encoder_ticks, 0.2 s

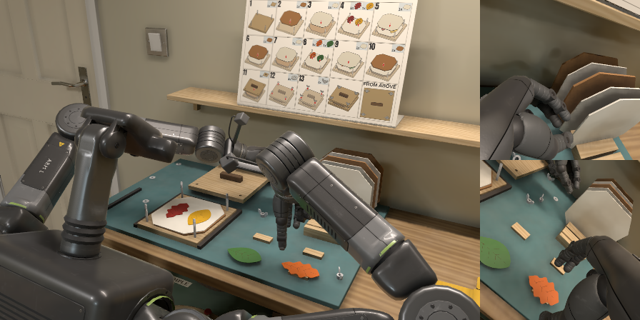R joints 152 68 -80 129 101 -93 54, 433 -235 124, 0 0 -100, 99 17 0, 63, tips 15 8 124, 24 85 126, 6 86 125, -9 40 66, -21 39 59. L joints 145 13 -116 82 92 -18 104, 676 -141 118, -1 -84 -54, -100 1 0, 12, tips 15 -33 125, 24 -60 125, 6 -60 126, -10 -40 66, -21 -39 59. Torso joints 55. Base. Camera -238 -512 578, 80 46 -39, 49 -87 -1
3780,2823,1136,3517,3194,986,2664,63,15,8,124,24,85,126,6,86,125,-9,40,66,-21,39,59,3702,2199,733,2986,3096,1848,3227,12,15,-33,125,24,-60,125,6,-60,126,-10,-40,66,-21,-39,59,55,0,0,2048

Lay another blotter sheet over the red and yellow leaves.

3779,2823,1136,3517,3193,987,2664,62,15,8,124,24,86,125,6,86,125,-10,40,65,-21,39,59,3681,2176,749,2966,3059,1837,3256,12,15,-34,125,24,-60,125,6,-60,126,-10,-40,65,-21,-39,59,55,0,0,2048
